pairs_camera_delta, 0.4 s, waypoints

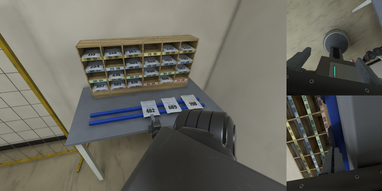R 60 143 794, -17 -62 76, 0 77 63, 3. L -274 117 34, 0 78 63, 55 -53 65, 110. Base. Head -57 39. Camera 1401, 0 -78 -63

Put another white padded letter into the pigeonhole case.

R: position x=-9 y=-81 z=-55 rotation rx=-0.1 ry=+0.0 rz=+0.0 grip=-3 | L: position x=+0 y=+0 z=+0 | base forward=+0 left=+0 turn_left=+0.0
